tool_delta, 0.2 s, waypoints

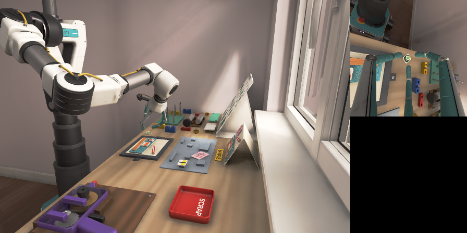R -134 343 1089, -35 75 56, 57 -31 76, 42, tips 0 -27 199, 24 14 200, -24 14 199. Base. Camera 395, 0 27 96, 100 1 0

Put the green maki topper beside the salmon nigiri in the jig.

R499513518492499504499t500500501i500500500m500500501 B500500500
